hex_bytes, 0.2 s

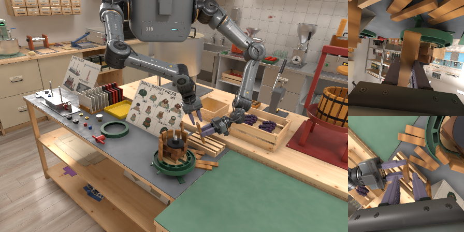R 150 588 1091, 37 93 9, -90 38 -22, 30. L 187 664 1099, -90 38 -22, 24 0 -97, 29. Base. Camera 817, 3 46 89, 100 -5 0

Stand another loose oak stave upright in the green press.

80480990080E8017FDE54800800800800800800FFF800800800
